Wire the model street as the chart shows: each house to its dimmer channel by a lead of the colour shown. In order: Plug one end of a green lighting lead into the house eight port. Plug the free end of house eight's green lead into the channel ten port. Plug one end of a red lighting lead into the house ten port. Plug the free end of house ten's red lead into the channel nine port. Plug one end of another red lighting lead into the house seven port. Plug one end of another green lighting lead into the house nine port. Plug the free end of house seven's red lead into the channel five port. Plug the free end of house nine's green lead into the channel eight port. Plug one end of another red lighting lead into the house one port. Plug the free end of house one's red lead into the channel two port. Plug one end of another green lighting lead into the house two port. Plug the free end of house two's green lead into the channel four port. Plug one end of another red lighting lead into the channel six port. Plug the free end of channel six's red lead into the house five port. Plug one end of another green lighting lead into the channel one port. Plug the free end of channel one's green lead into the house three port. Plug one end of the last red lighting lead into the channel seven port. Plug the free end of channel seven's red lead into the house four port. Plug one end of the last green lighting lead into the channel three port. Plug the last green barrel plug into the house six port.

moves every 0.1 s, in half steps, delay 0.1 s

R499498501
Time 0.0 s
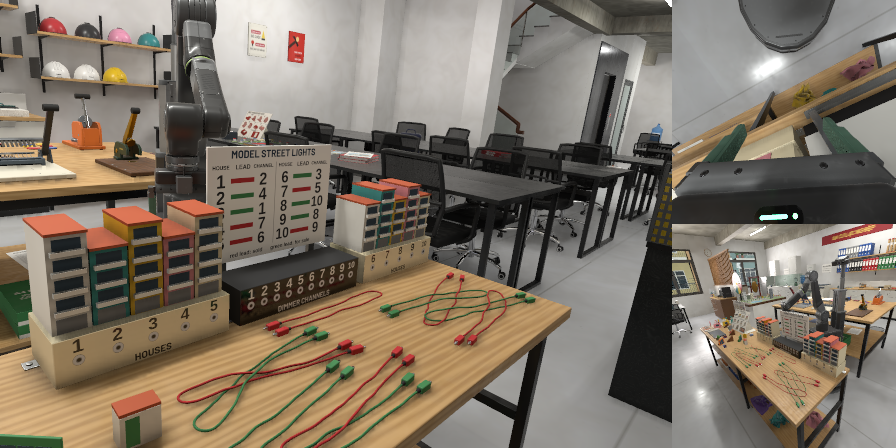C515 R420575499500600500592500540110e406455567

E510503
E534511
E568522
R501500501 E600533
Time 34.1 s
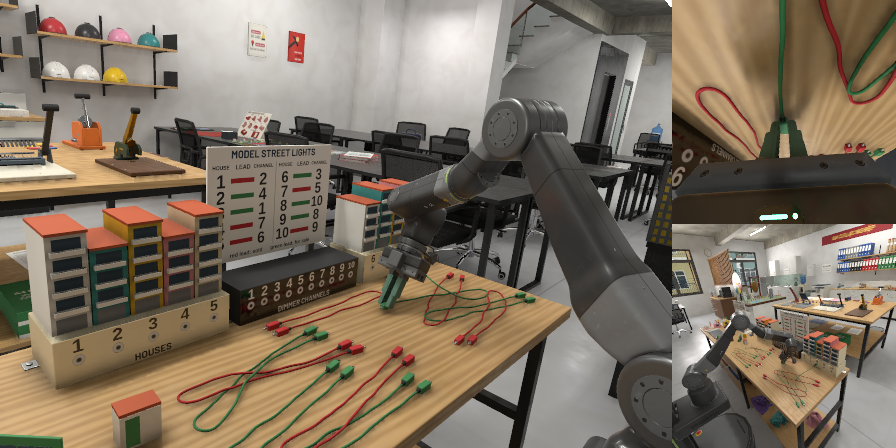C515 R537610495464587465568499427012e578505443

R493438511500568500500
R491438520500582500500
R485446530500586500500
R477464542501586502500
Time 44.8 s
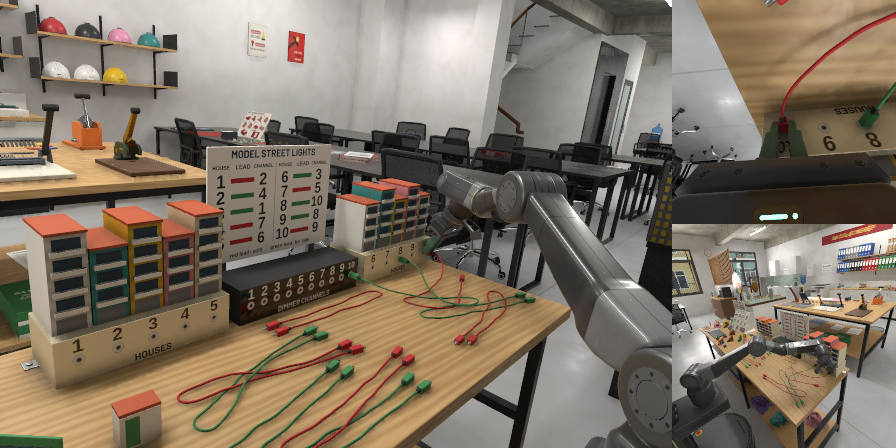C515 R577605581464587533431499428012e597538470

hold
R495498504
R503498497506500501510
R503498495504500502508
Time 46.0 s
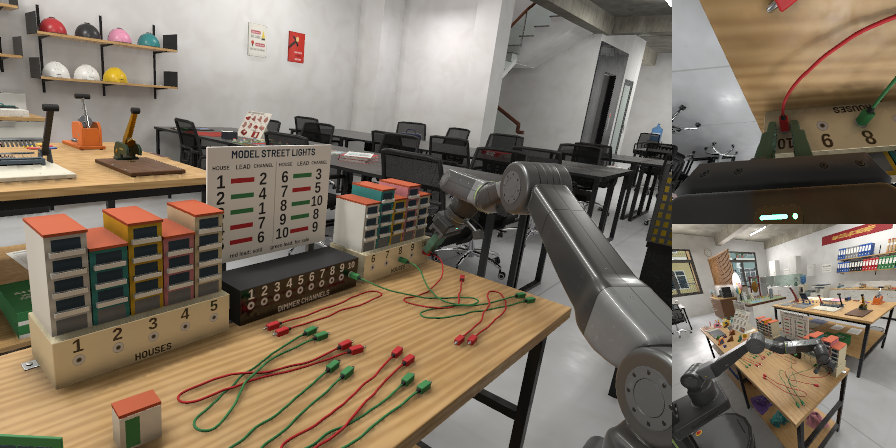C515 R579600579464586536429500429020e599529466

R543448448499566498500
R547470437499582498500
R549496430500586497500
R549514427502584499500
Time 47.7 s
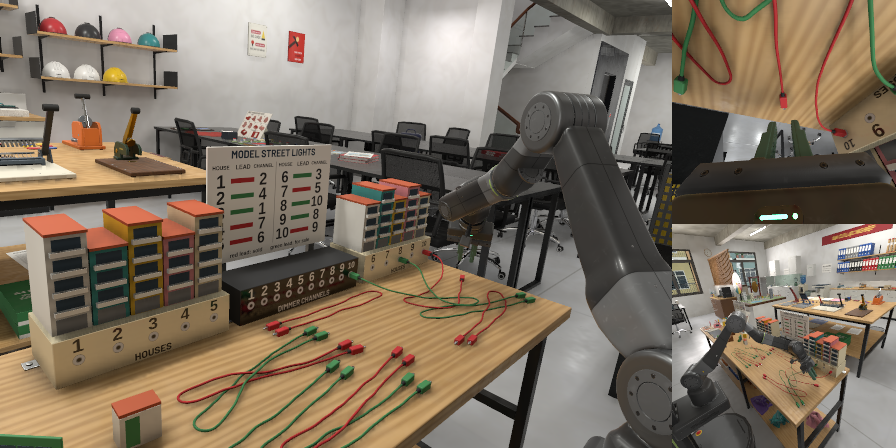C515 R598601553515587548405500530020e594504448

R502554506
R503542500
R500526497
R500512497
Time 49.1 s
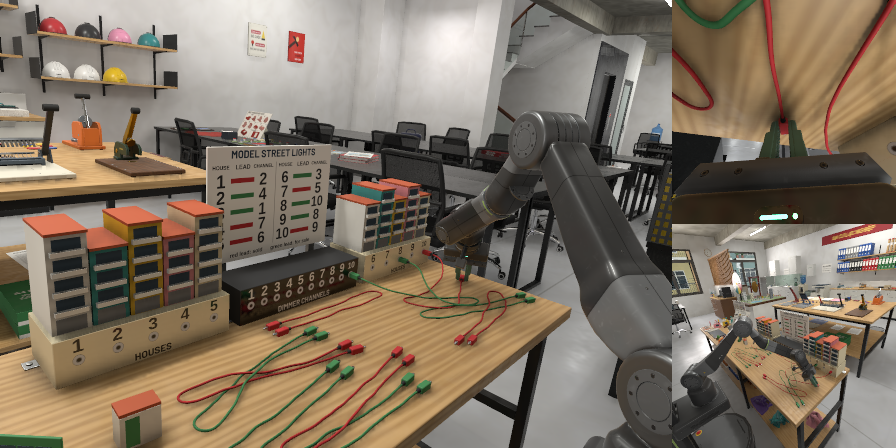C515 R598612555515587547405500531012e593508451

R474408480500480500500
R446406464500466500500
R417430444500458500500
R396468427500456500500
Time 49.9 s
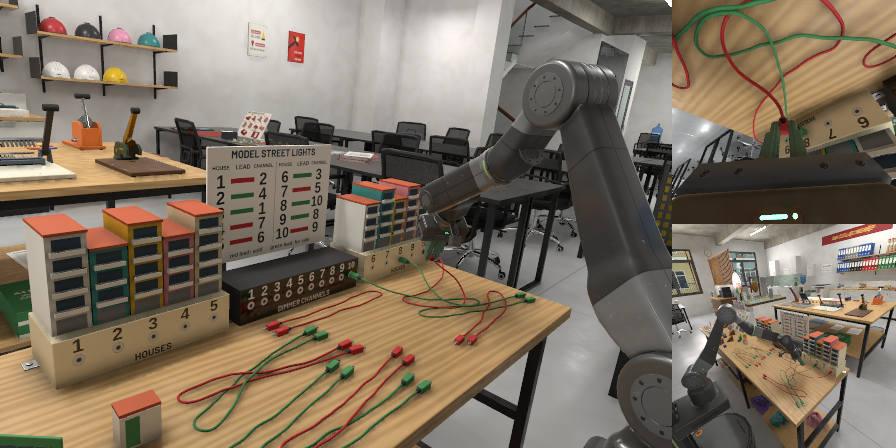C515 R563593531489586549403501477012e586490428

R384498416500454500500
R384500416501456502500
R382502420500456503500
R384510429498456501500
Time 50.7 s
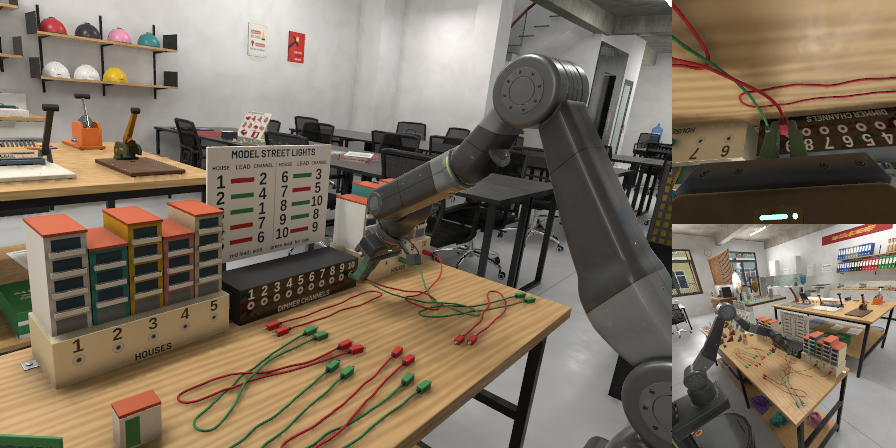C515 R521602510465587536429501429012e573491422

R488514510
R494506505
hold
hold
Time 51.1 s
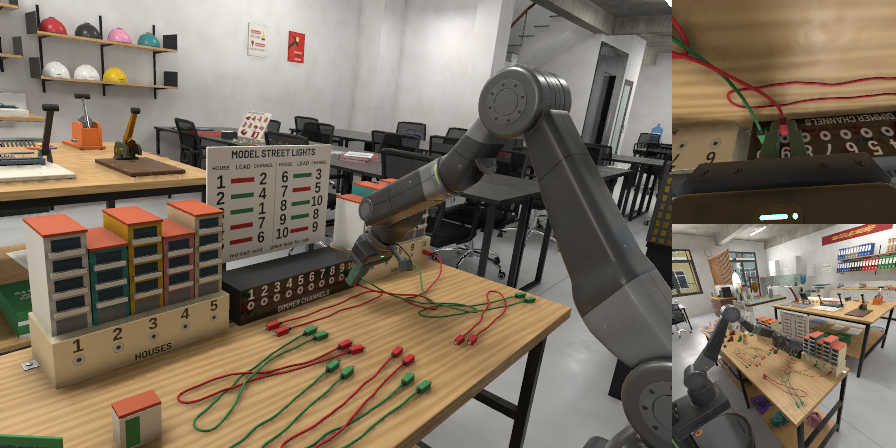C515 R518605512464586535430500428012e570495426

hold
R497498505
R490500513
R488500514498500501500
R489498512
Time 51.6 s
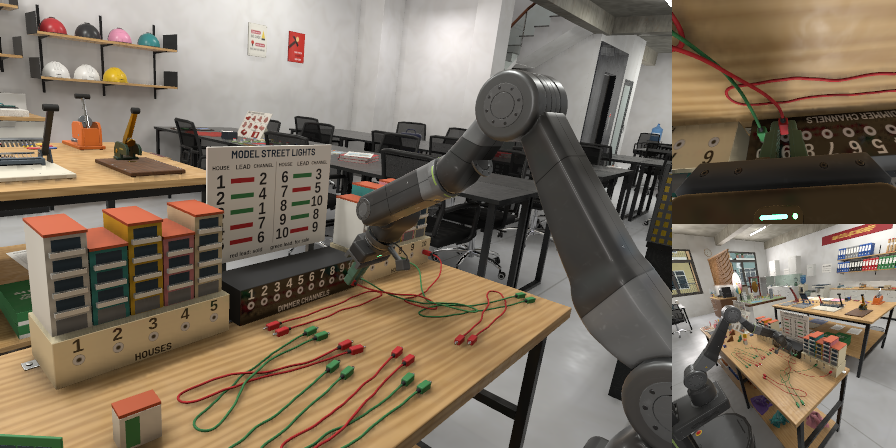C515 R516606514464587535430500428012e569497428

R488496510
R488498510
R486500514
R483500517
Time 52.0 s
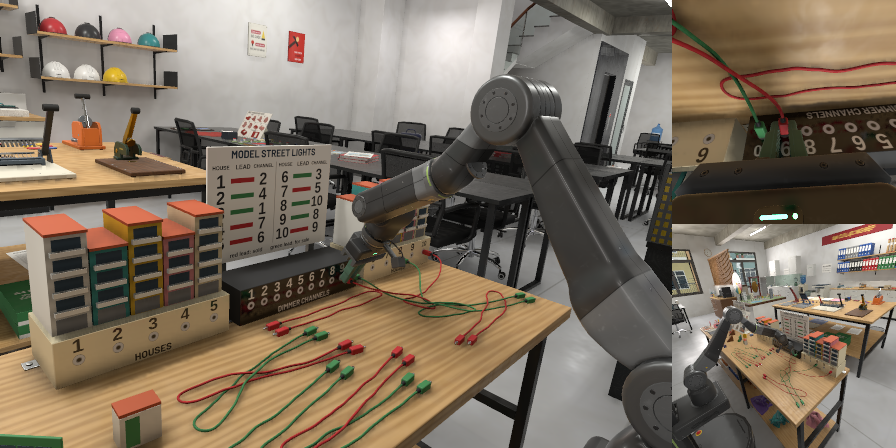C515 R514605516464587534430499428012e567499429

R486500514
R486500514
hold
hold
R497500505
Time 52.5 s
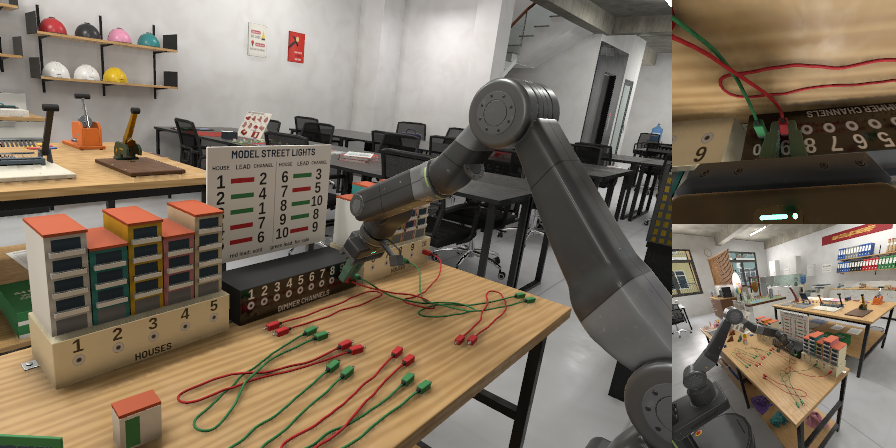C515 R514605516465587533430499428012e567499429

R503500497504500502510
R505500496504500502508
hold
hold
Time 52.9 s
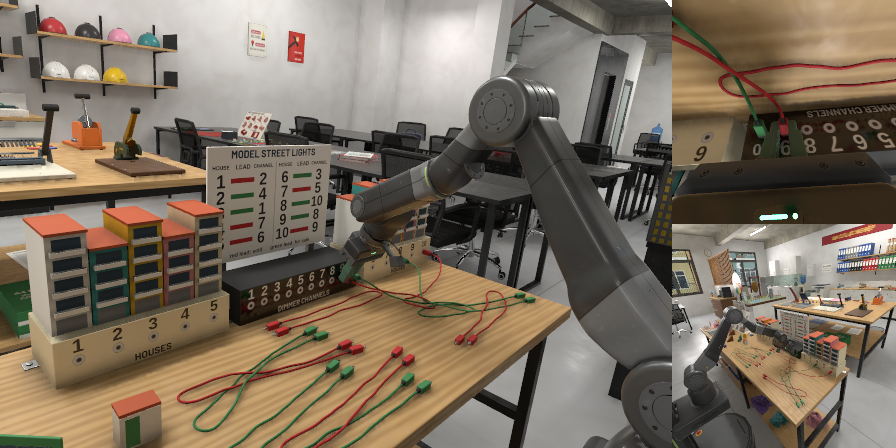C515 R514605516464587535431500428021e567498429

R502494496
R508476491
R519454482500496500500
R538436464499472498500
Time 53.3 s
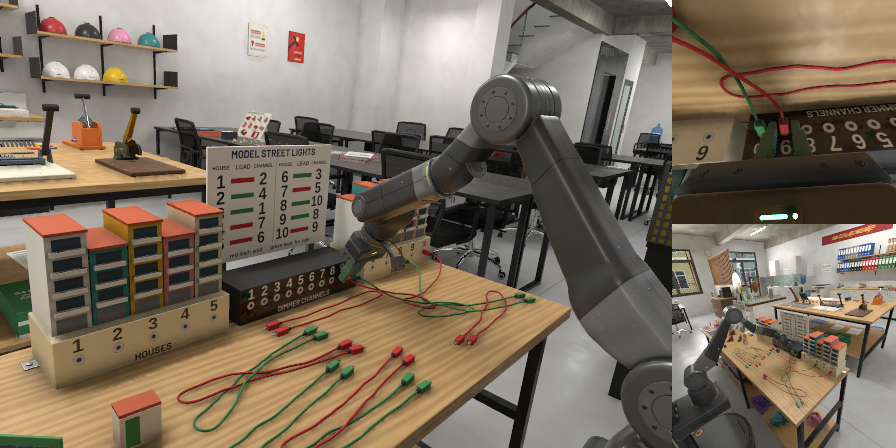C515 R514604515464586535430500428020e568497428

R556432445499446498500
R575454430500430500500
R589480419498422501500
R596498415498418501500
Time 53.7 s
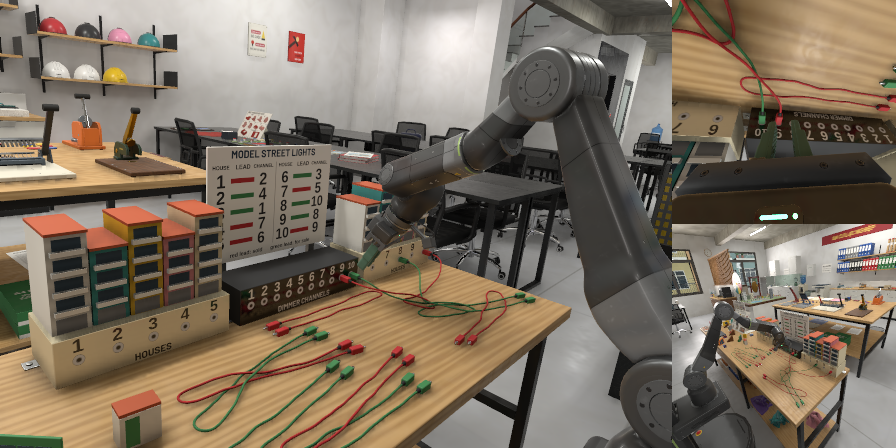C515 R528592503454587518464500407020e584486420

R599502415498416501500
R600506414500416500500
R603506415500418500500
R603512415499418498500
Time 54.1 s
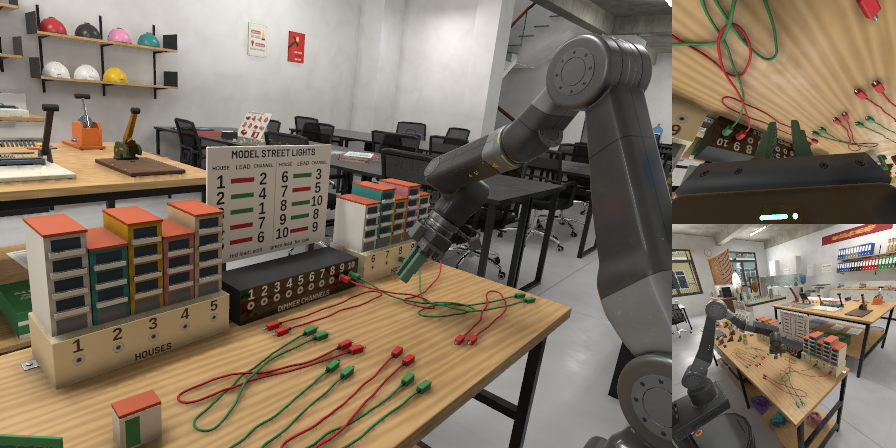C515 R546592488450586493516500401020e592483420

R601518419499420498500
R587522430497430500500
R572522442497444500500
R550518460499462498500
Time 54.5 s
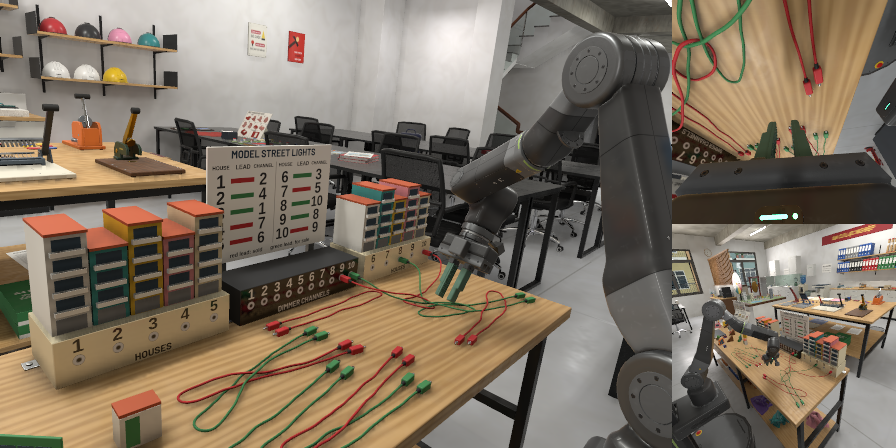C515 R568596470463586465569500428020e597483421

R531512475502478499500
R517506486500488500500
R508502494
R502500499499498498500
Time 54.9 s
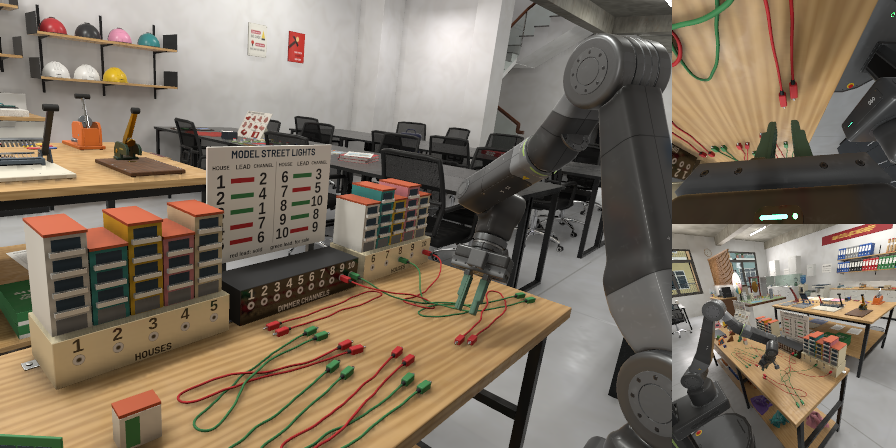C515 R574598465469586460579500439020e598483422

hold
hold
hold
R492510486502500499497
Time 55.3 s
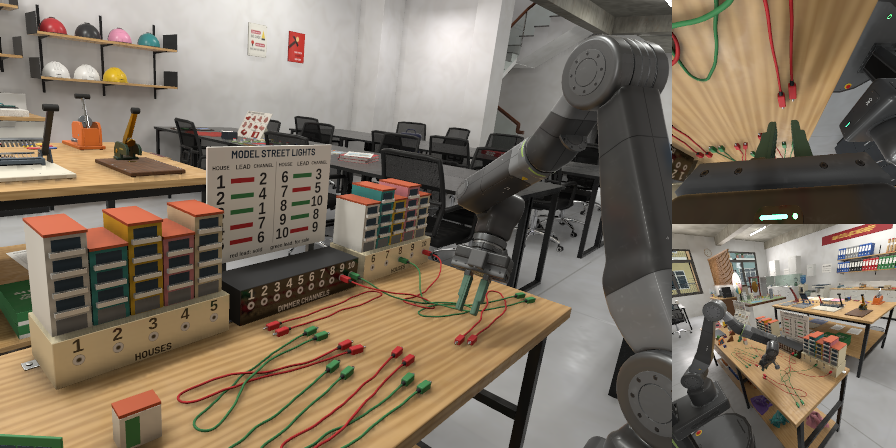C515 R574598465470586459580499439020e597483422

R483524475503500500497
R478536469501498502500
R479542473
R485550481500498500500
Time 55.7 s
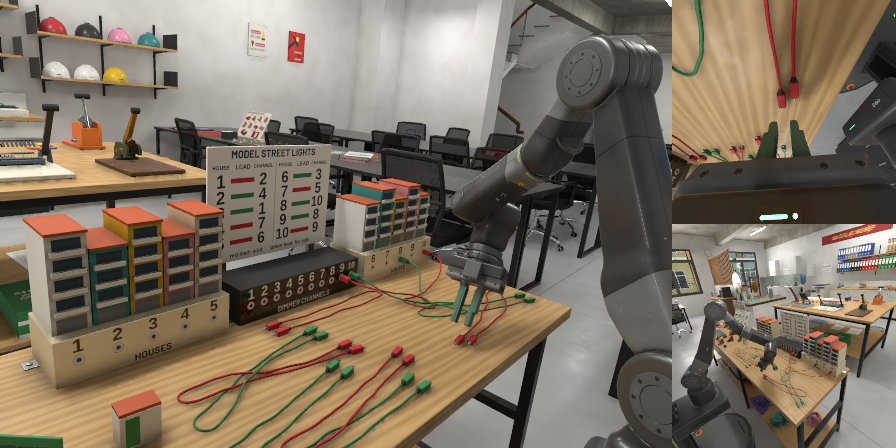C515 R570604461470586460580500440017e595483422

R495550494
R509536511
R521516527
R521502527
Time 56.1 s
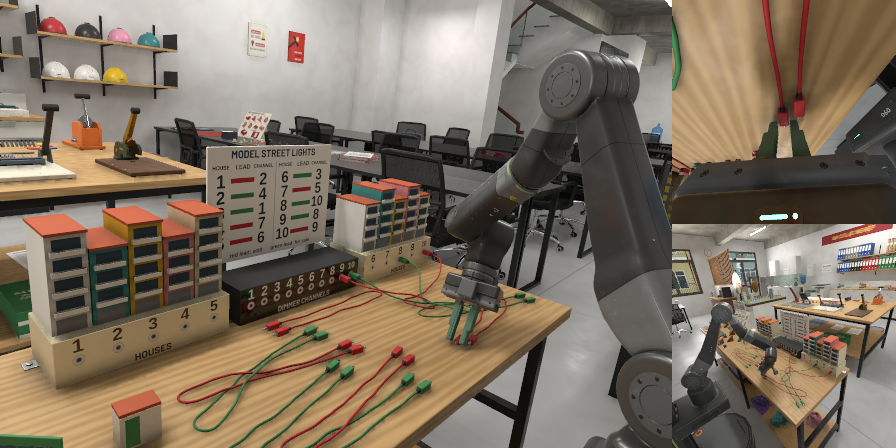C515 R570613461470586460580500441017e592488428

R515498519
hold
R503500500502500499483
hold
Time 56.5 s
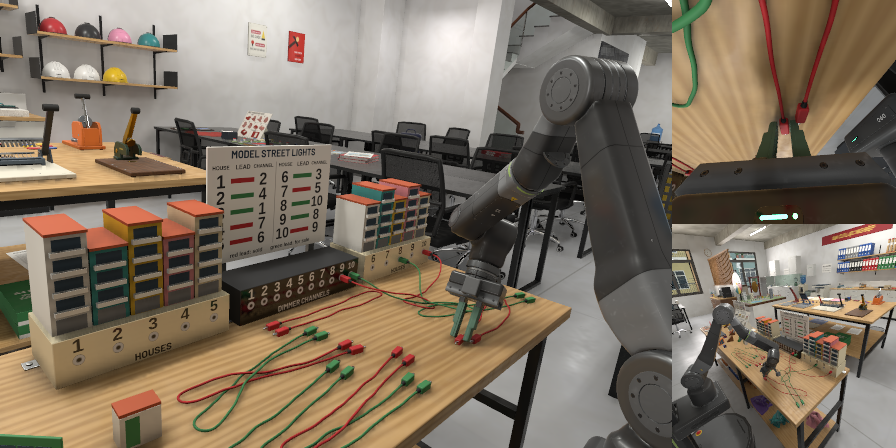C515 R573613465470587460580500440017e594489430

hold
hold
hold
hold
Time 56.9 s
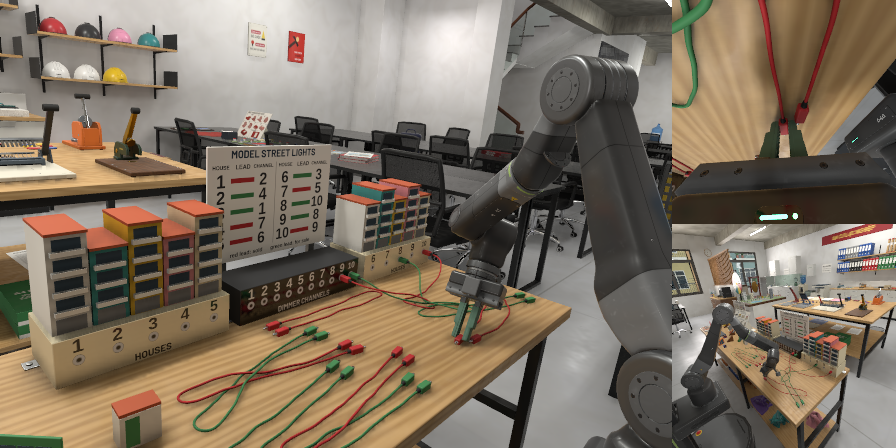C515 R573613465471587460580500440012e594489430

hold
hold
R500474497
R498446501500506500500
R493416513501528502500
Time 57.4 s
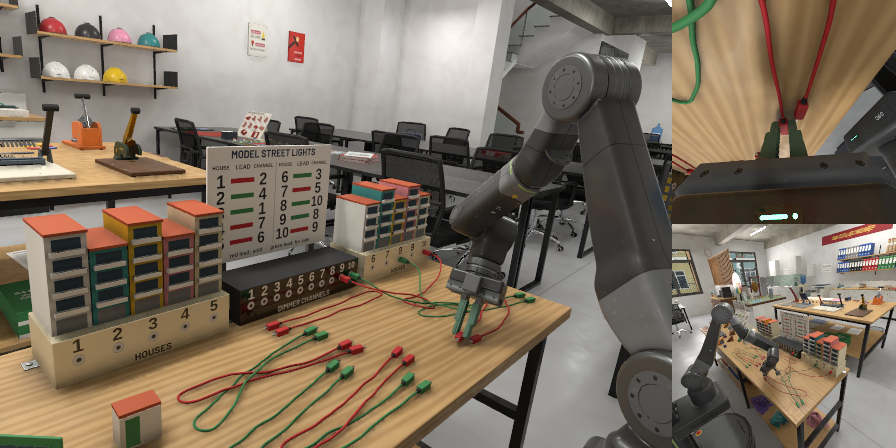C515 R573610465470587460580500440012e594488429

R488402533500552500500
R481418569500566500500
R472448602498570501500
R468476623498570501500
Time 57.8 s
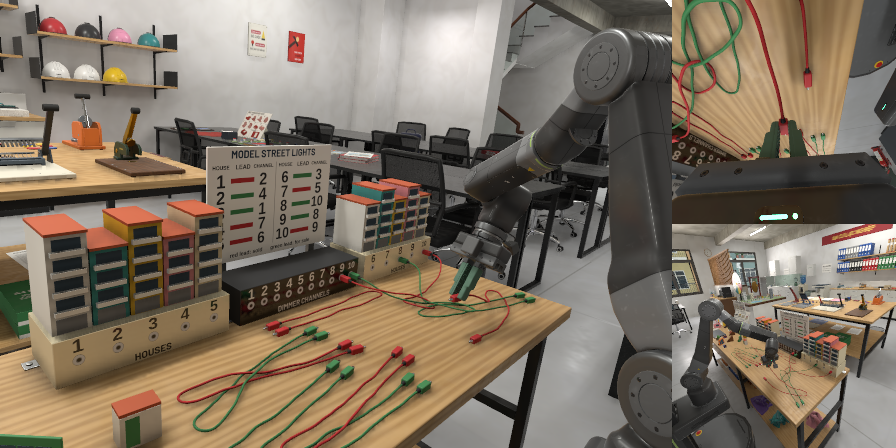C515 R569592479456587477546500411012e600482420

R469492630501570502500
R468500633503572500500
R468500633503572500500
R470500632501572502500
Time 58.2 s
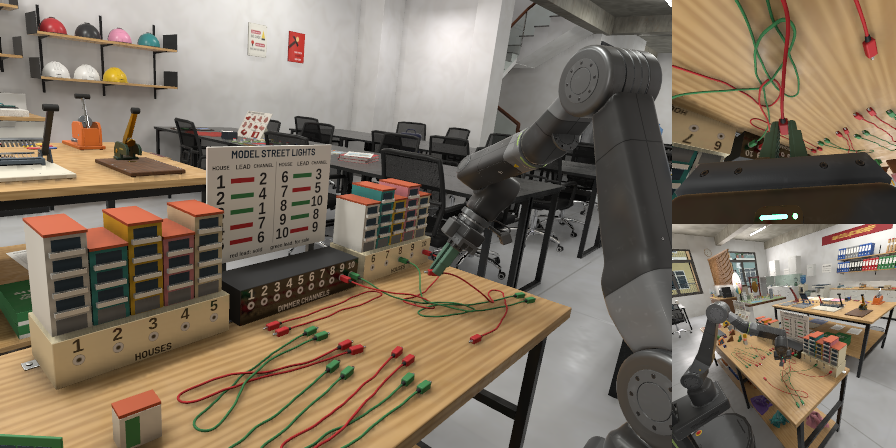C515 R562591507450587502496500400012e598487429

R471502631503572500500
R471514626502570499500
R467528616503568500500
R466550589503558500500
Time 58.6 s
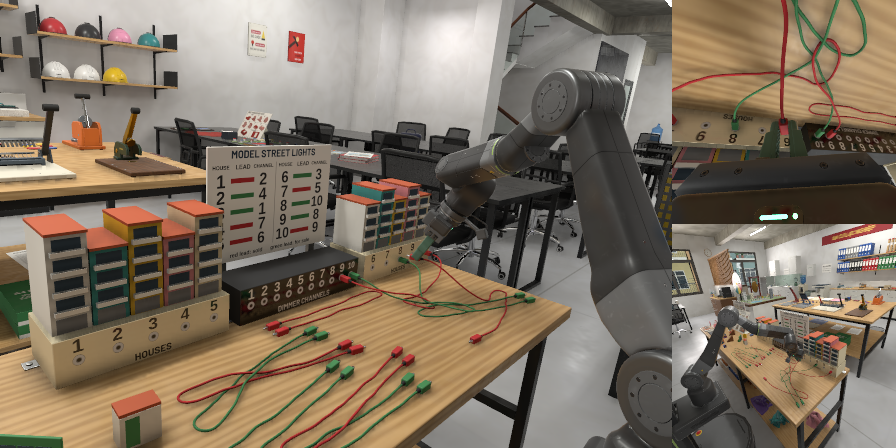C515 R557593531456587523453499412012e594493436

R468560556503544500500
R474552531502524499500
R481534518502510499500
R489518509
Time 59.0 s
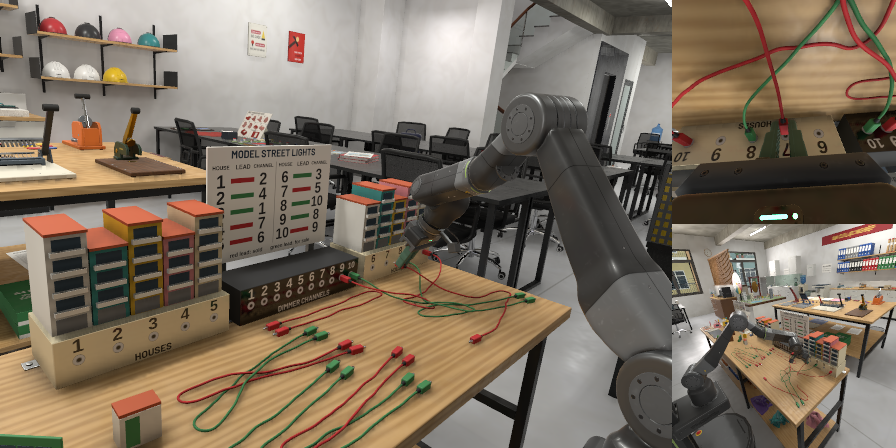C515 R551604544464587535430500428012e585504445

R494506502
hold
hold
hold
R494498502
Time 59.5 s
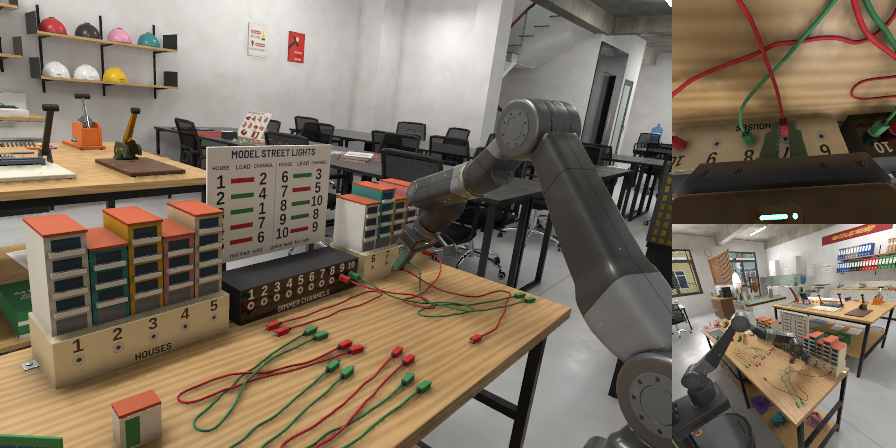C515 R550605544464587535430500428012e584505445

R489498509
R488498510
R488496510
R486496508
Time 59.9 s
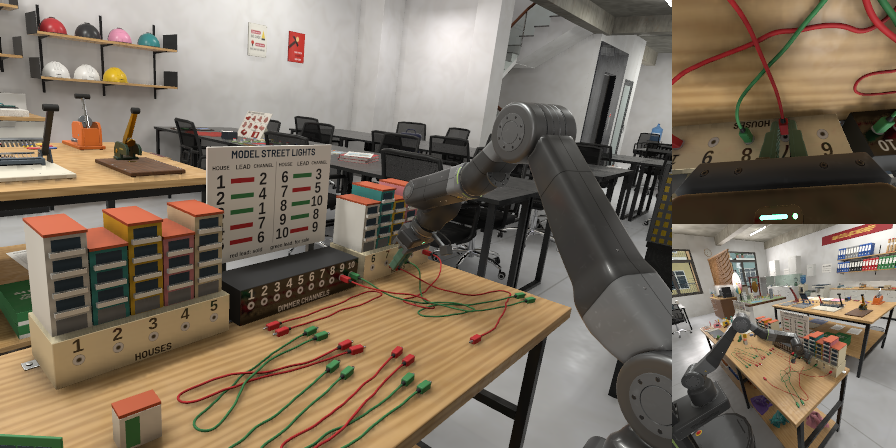C515 R548605546464587535430500428012e583506447

R486498508
R483500514
R480500516
R483500514
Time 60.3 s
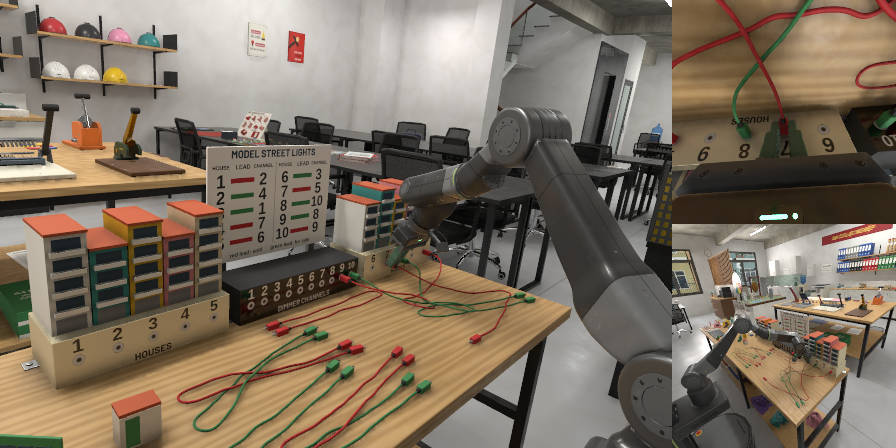C515 R546605548465587534430500428012e582509448

R486500511
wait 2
R495500504
R502500496504498502510
R503500495504498502508
